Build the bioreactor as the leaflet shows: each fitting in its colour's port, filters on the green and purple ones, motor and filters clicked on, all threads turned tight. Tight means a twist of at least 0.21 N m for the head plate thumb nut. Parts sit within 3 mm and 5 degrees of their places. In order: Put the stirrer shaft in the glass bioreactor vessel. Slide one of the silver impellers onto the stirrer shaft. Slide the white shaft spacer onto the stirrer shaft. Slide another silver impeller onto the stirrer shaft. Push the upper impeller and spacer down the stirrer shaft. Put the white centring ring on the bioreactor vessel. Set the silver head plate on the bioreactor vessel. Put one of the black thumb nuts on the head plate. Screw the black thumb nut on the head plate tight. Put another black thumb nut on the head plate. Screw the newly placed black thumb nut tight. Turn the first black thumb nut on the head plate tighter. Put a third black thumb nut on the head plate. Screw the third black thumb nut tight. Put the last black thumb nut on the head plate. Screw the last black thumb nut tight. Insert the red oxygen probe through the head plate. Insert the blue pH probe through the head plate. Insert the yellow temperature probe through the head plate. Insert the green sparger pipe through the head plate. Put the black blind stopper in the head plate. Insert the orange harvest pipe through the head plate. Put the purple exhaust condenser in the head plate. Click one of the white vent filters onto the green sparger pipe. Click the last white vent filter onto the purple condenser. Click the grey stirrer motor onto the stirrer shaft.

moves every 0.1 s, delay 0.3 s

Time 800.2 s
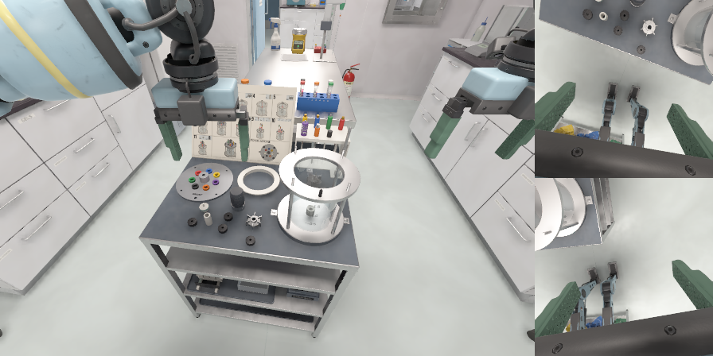C542 R585558325500600499600500499110e620500257 L477564330500600500600500499110e411527293 E501542

hold
R500496500 L500495500e500503501
R500486499501500500500e497485496 L500486499501500500500e503502501
R500477499e495475494 L500478499e505496500
R500474499501500500500e494472495 L500475499501500500500e506490498
R500478500e495474497 L500478500e506488496
R500487501499500500500e495479500 L500487501e505490496
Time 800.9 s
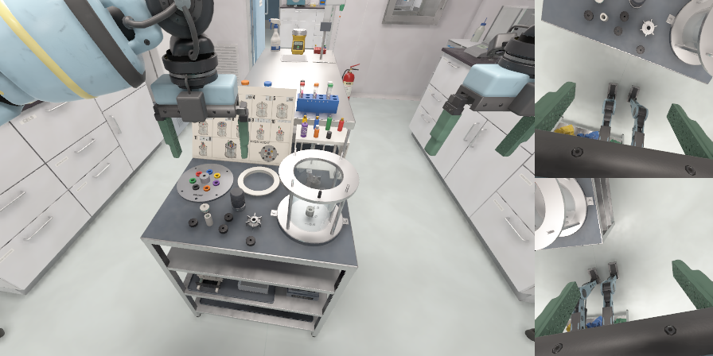C542 R585557326500600500600500499110e620501257 L477563331500600501600500499110e412531295 E501542

R500498502e496489503 L500498502498500500500e504499498
R500505501498500500500 L500505502e503505501
R500503500499500500500
R500498500
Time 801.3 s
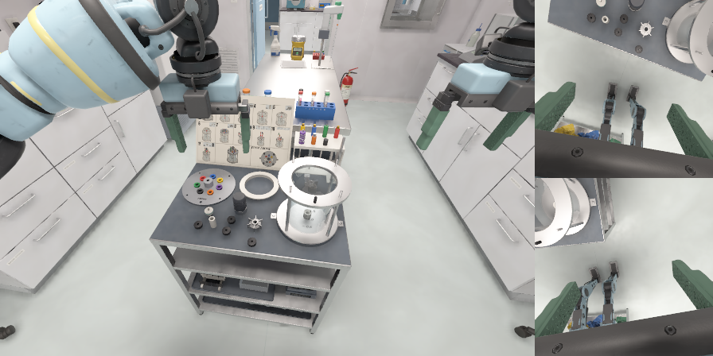C542 R585560333500600500600500499110e617500263 L477566337500600500600500499110e415538300 E501542

hold
hold
B505500503
B516501510
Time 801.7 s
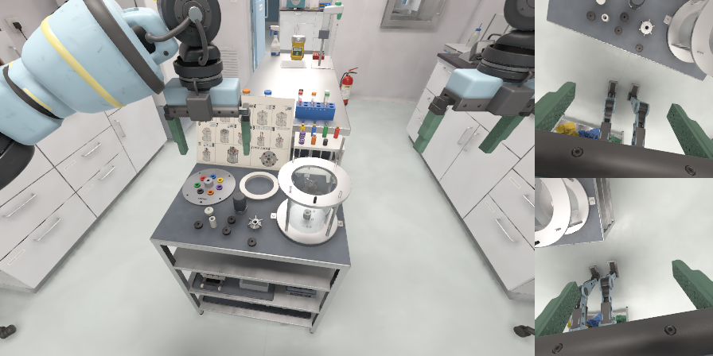C542 R585561332500600499600500499110e617500263 L477567337500600499600500499110e415538300 E501542

B530503519
B543505528
B552506534
B557506537
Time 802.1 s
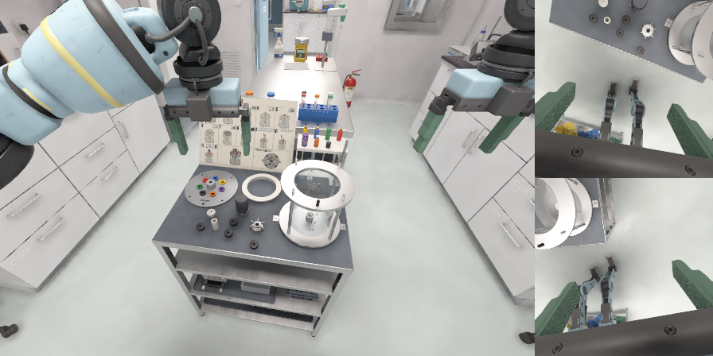C542 R585560333500600500600500499110e617500262 L477566338500600500600500499110e415539301 E501542

B559506538
L500499499 B556506537
B551506534
B542505527
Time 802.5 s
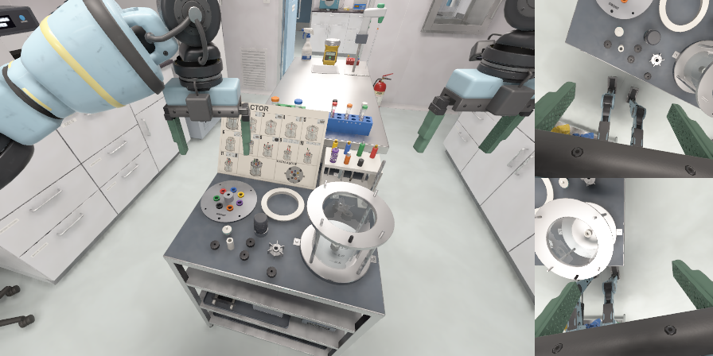C542 R585561332500600499600500499110e618500258 L477567337500600500600500499110e416538298 E501542

B529503519
B515501510
hold
hold
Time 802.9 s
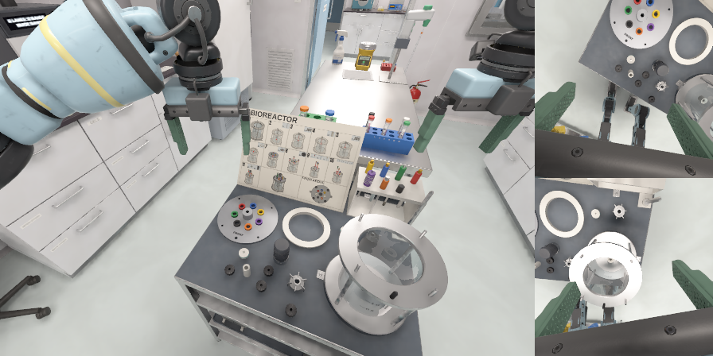C543 R585561332500600499600500499110e617500261 L477567337500600499600500499110e415538298 E501542

hold
hold
hold
hold
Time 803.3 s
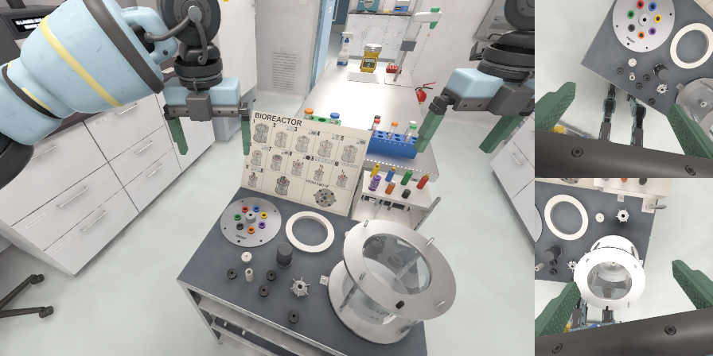C542 R585560333500600499600500499110e617500264 L477566337500600500600500499110e415538301 E501542

hold
hold
hold
hold
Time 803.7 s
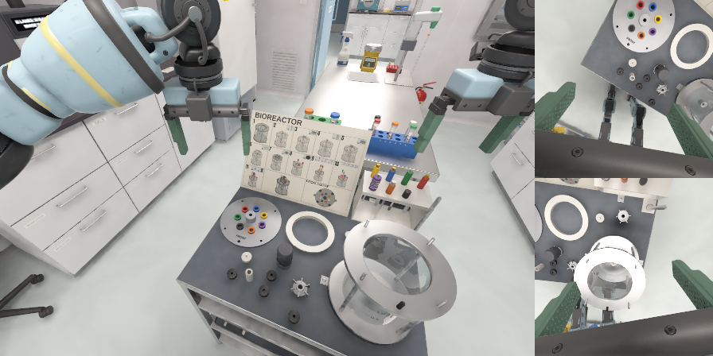C542 R585561332500600499600500499110e617500263 L477567337500600499600500499110e415538300 E501542

E491502
E468506
E437512
E413517
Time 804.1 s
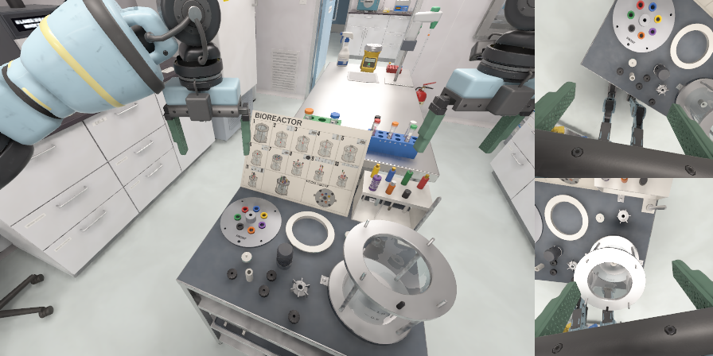C542 R585561332500600499600500499110e617500263 L477567337500600499600500499110e415538300 E501542

E408518
E425514
hold
hold
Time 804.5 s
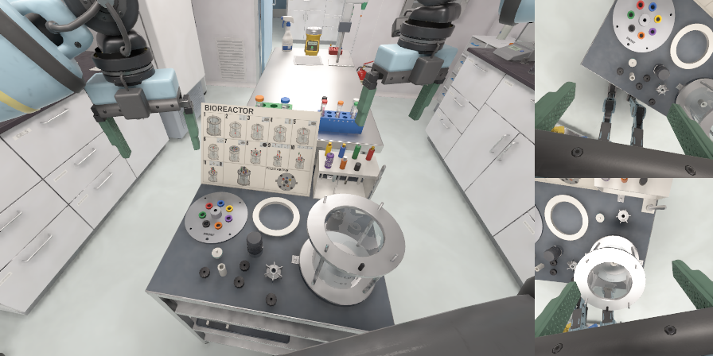C546 R549559354500600499595500530110e601499297 L444565324500600499595500531110e397537269 E483546

hold
hold
hold
hold
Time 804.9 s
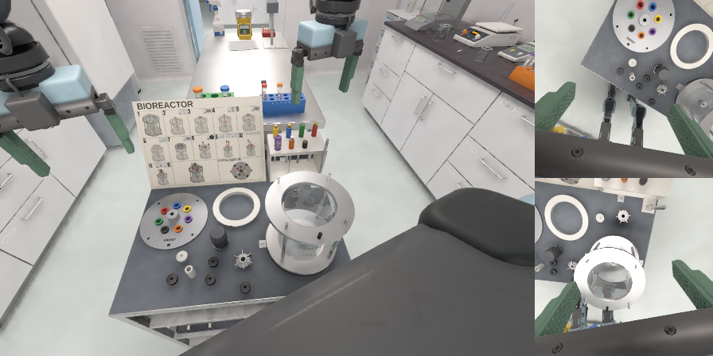C547 R529559359500600499589500545110e589498312 L430565314500600499589500545110e392536253 E474547

hold
R503500504500495500500e503507504
R507503510500488500460e507515508
R512517517500481500460e508520511
R516530522500475500460
R518541524500471500460
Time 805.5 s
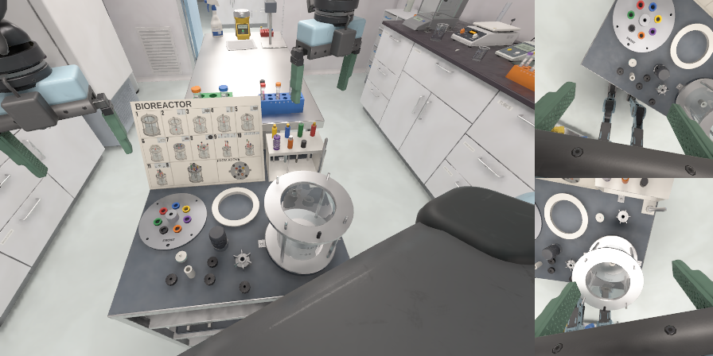C547 R530559361500600499587500550110e590499313 L430565314500600499589500545110e392536253 E474547

R519547525501470500460
R519549526501469500464
R518548525501470500500
R516543521500474500500
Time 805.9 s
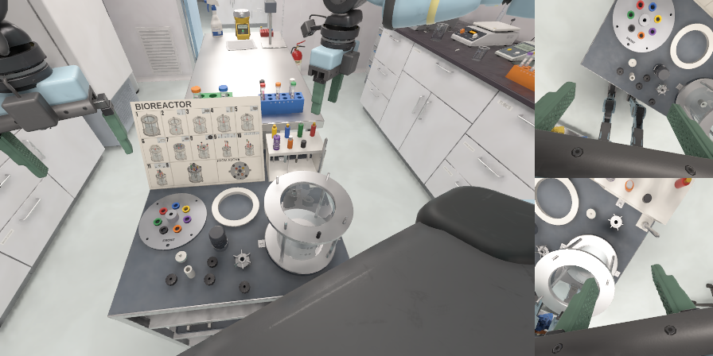C547 R537576372500600499557501582050e593512319 L430565314500600499589500545110e392536253 E474547

R513536517500478499500
R509525512501485500500
R505516508501491500500
R503507504
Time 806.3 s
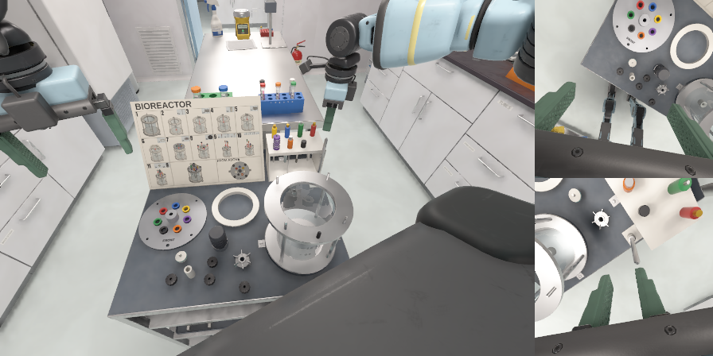C547 R544593380500600499524501597028e593521323 L430565314500600500589500545110e392536253 E474547

R500502501500498500500
hold
hold
R500506500500501500500
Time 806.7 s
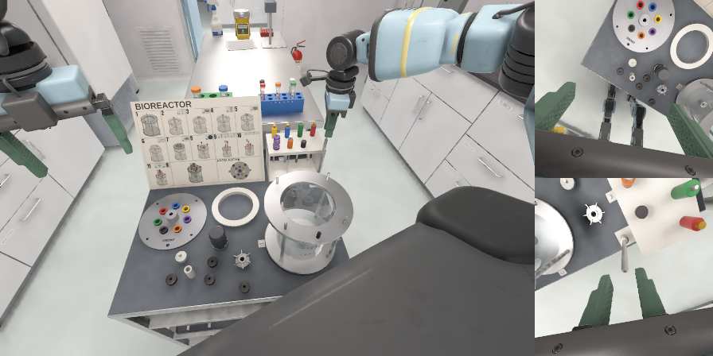C547 R546599384500600500512500599028e592525325 L430565314500600500589500545110e392536253 E474547

R501513500
R501520500
R500525500
R500529500
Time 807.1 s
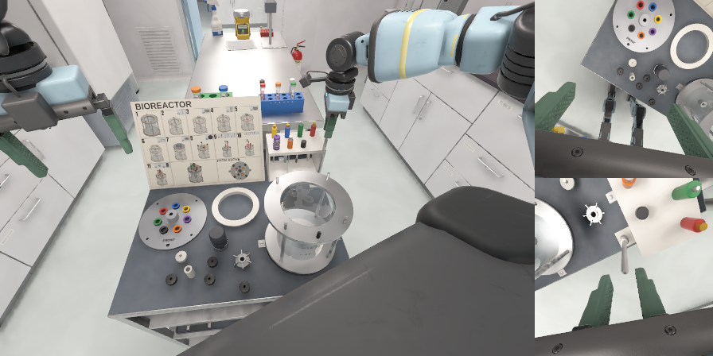C547 R546602384500600500512500599028e592526325 L430565314500600499589500545110e392536253 E474547

R500529500
R500523500
R500516500
R500508500
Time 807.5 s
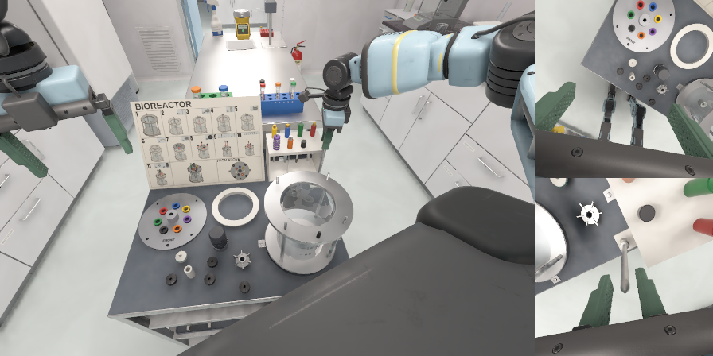C547 R546612384500600499512501599028e591530327 L430565314500600499589500545110e392536253 E474547

R500504500
hold
hold
R500500500500500500472
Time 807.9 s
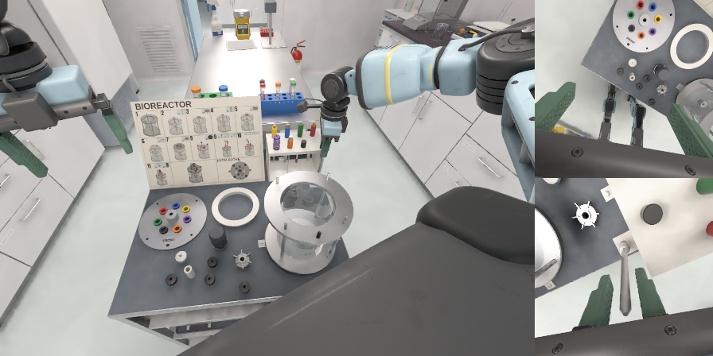C547 R546618384500600500512500599028e589533328 L430565314500600499589500545110e392536253 E474547

hold
hold
hold
hold
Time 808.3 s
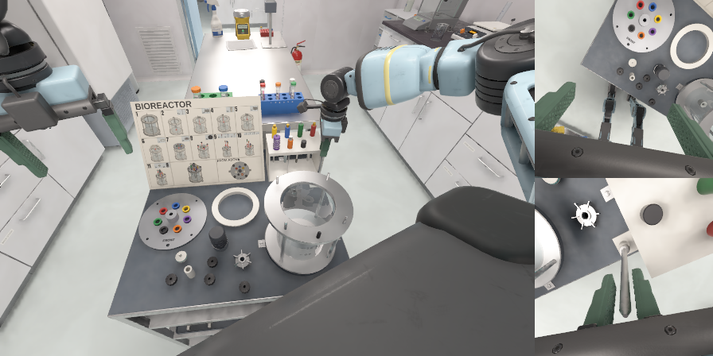C547 R546618384500600500512500599014e589533328 L430565314500600499589500545110e392536253 E474547

hold
R500492500 L496500493e493496492
R500483500 L492500486e488490486
R499471499 L488499479e483486478
R499461497 L486500475e481484473
R497450491 L483500471e479483466
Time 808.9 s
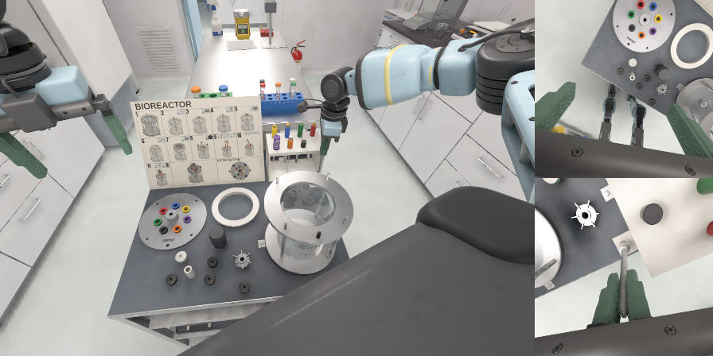C547 R546616384500600500512500599009e590532327 L429565312500600499589500545110e389534249 E474547

R494444484 L481500467e480484464
R490443476 L480499463e479492461
R489447470 L478501461
R486449464 L476500459
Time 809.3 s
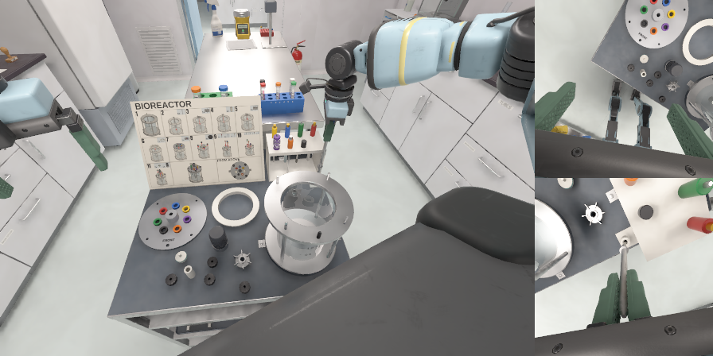C547 R545601382500600500512500599009e593525324 L423565302500600500589500545110e383529240 E474547

R485455459 L475500458
R483460454 L475500456
R481469449 L475500456
R480484445 L475500457e491507452
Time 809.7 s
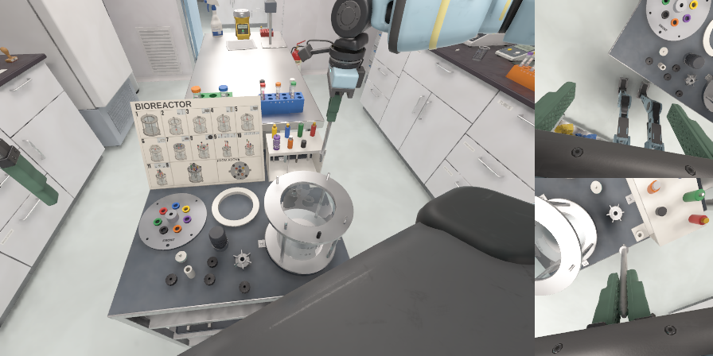C547 R541577369500600500512500599009e598515318 L414565286500600500589500545110e374528222 E474547

R479500444e505494493 L475500457
R482522451 L476500459
R486542460 L477501461
R489553472499500501500 L479499464
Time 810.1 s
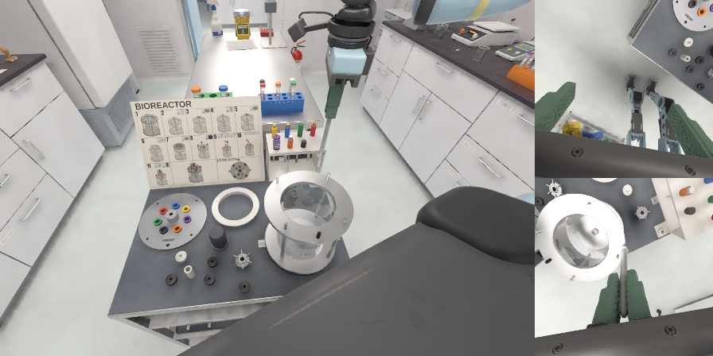C547 R533564347501600500512500599009e601507312 L403565266500600500589500545110e368533201 E474547

R493558482 L481500466
R497554490 L483500470
R498545495 L485500474
R499531498 L487500479
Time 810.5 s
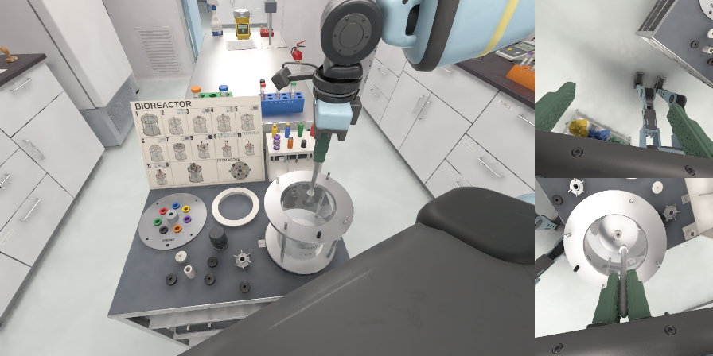C547 R527580330501600500512500599009e601508313 L393564249500600500589500545110e368538181 E474547

R500519499 L490500484
R500509500 L495500491
hold
hold
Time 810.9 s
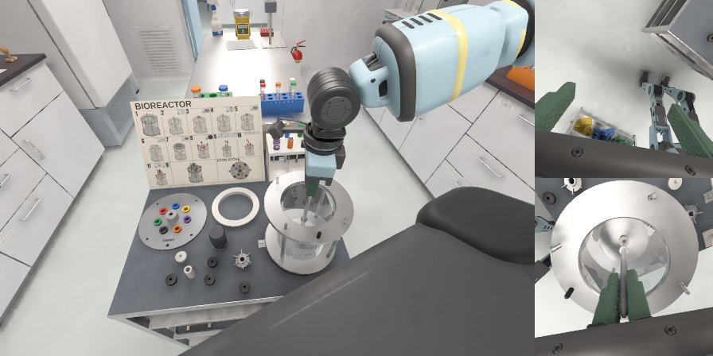C547 R526600327501600500512500599009e596513318 L386564237501600500589500545110e371542169 E474547

R500499500
hold
R500504500
R500509500
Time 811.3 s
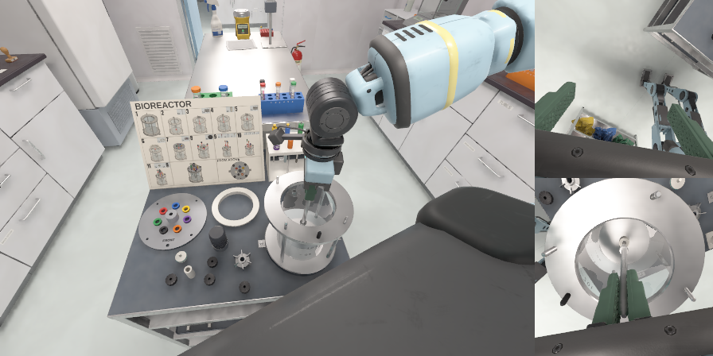C547 R526602327501600500512500599009e595514319 L385564235500600500589500545110e371542166 E474547

R501513500e498507504
R500515501e497508505
R500513500499500500500e495508505
R500510500
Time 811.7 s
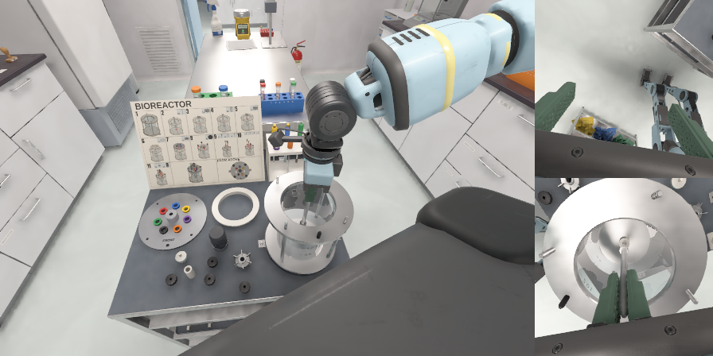C547 R526604327501600500512500599009e595515320 L385564235500600499589500545110e371542167 E474547

R500511500
R500514500
R500511499
R500508500
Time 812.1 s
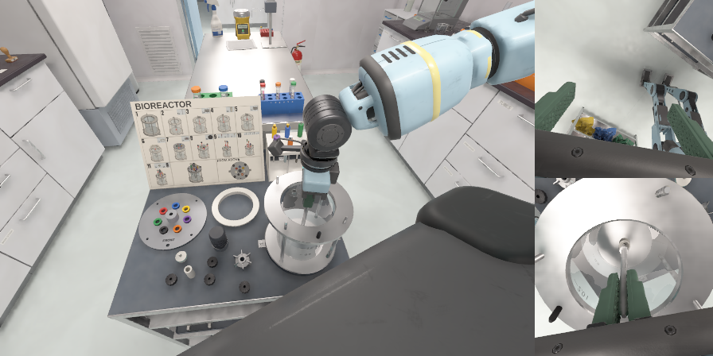C547 R526610327501600499512501599009e594518322 L385565235500600500589500545110e371542167 E474547

R500505500
hold
hold
R500500500500500500519
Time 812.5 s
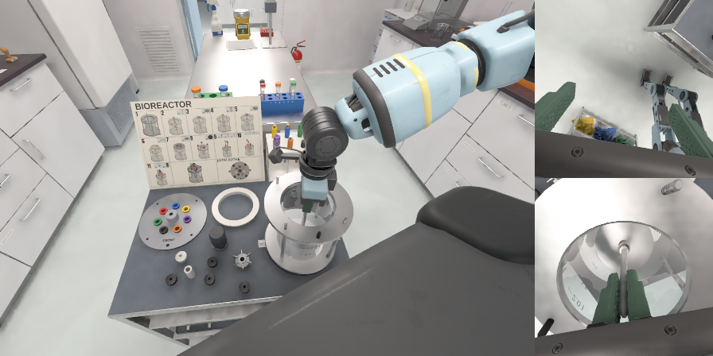C547 R526615327501600499512501599009e592520323 L385565235500600499589500545110e371542167 E474547

hold
hold
hold
hold
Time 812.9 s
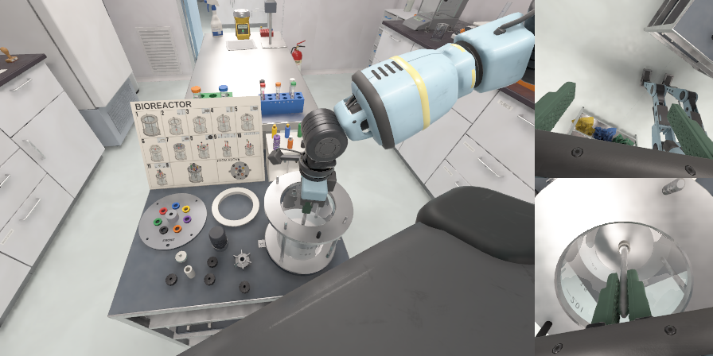C547 R526616327501600499512501599018e592520323 L385565235500600499589500545110e371542167 E474547

hold
R500492500
R500483500
R500474499
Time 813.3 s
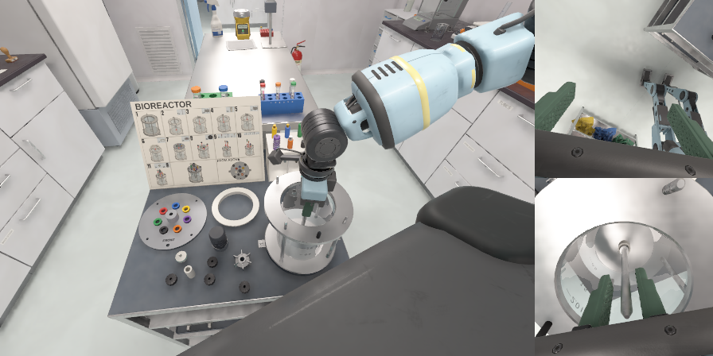C547 R526616327501600499512501599028e592520323 L385565235500600499589500545110e371542167 E474547

R501469499
R500465500
R500464500
R500469500
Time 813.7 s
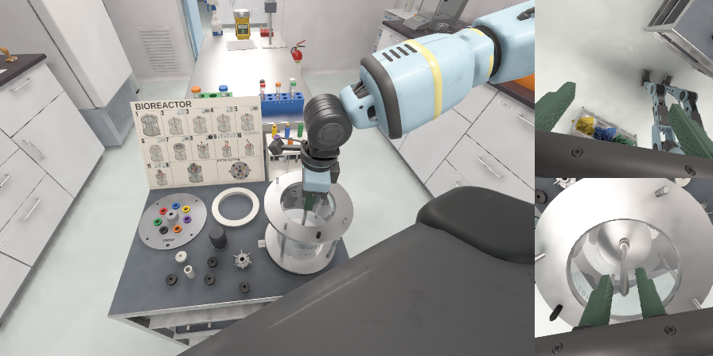C547 R526607327501600499512501599028e594517321 L385565235500600499589500545110e371542167 E474547

R500476500
R500484500e503498497
R500490500
hold
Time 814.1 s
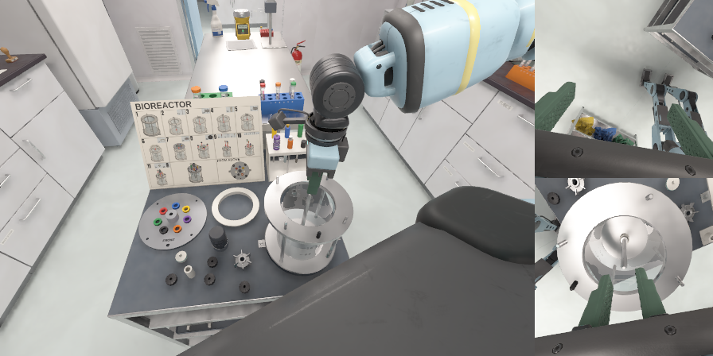C547 R526593327501600499512501599028e598512317 L385565235500600499589500545110e371542167 E474547

hold
hold
R500500501
R501499502
R503499503500502500500
